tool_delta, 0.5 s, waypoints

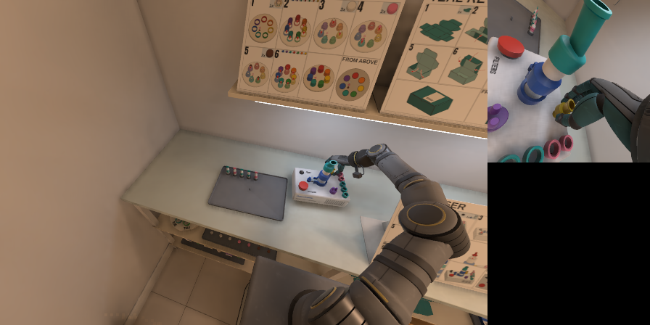R 394 634 506, -2 100 1, -62 -2 79, 19, tips 14 23 104, 20 54 106, 5 54 105. Base. Head 17 49. Camera 734, 0 75 66, 100 0 0

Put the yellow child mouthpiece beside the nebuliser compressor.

R499500512500500501485t500514496i499492498m500493498 B500500500
